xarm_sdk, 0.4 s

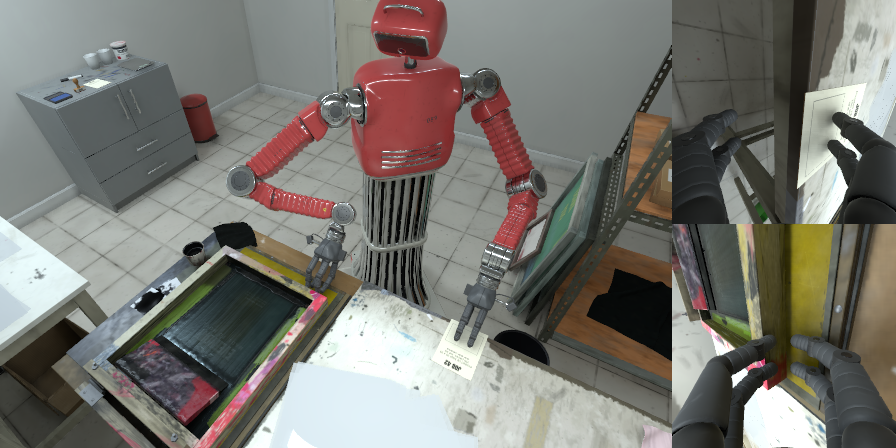R 388 -388 33, 52 -52 -68, -49 48 -73, 15, tips 18 -16 147, 18 16 147, -18 15 147, -18 -15 146. L 612 8 -29, 46 -45 -76, 54 -54 65, 106, tips 18 62 147, 18 -61 147, -18 -61 147, -18 62 147. Camera 1097 -434 946, -72 12 -68, 21 98 -5
right.set_servo_cartesian([387.7, -388.4, 32.8, -133.2, -0.1, -134.9])
right.set_gripper_position(104)
right.move_thumb(18.4, -15.7, 146.8)
right.move_index(18.4, 15.7, 146.6)
right.move_middle(-18.4, 15.1, 146.8)
right.move_ring(-18.4, -15.4, 146.4)
left.set_servo_cartesian([612.4, 8.0, -28.8, 139.8, -0.4, 45.0])
left.set_gripper_position(717)
left.move_thumb(18.4, 61.8, 146.5)
left.move_index(18.4, -60.5, 146.9)
left.move_middle(-18.4, -60.5, 146.9)
left.move_ring(-18.4, 62.3, 146.6)

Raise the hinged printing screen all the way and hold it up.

right.set_servo_cartesian([403.0, -403.6, 31.9, -133.2, -0.1, -134.8])
right.move_index(18.4, 16.0, 146.8)
right.move_middle(-18.4, 15.4, 147.3)
right.move_ring(-18.4, -15.5, 147.0)
left.set_servo_cartesian([589.1, 31.6, -20.9, 140.0, -0.3, 45.0])
left.set_gripper_position(711)
left.move_thumb(18.4, 60.1, 146.9)
left.move_index(18.4, -60.9, 146.9)
left.move_middle(-18.4, -60.9, 146.9)
left.move_ring(-18.4, 59.7, 146.4)
